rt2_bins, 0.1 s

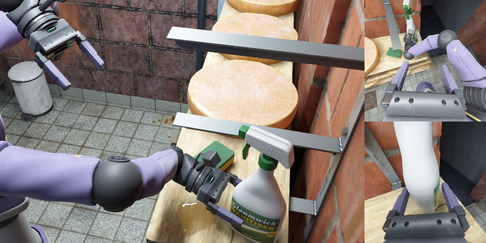R 443 -382 1328, 44 -88 -19, -89 -45 0, 68. L 240 -139 1586, 30 -76 -57, -93 -37 0, 68. Camera 102 -690 1961, 39 63 -67, 85 -53 0

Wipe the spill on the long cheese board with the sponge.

0 122 139 130 133 131 130 0 128 128 128 128 128 128 2
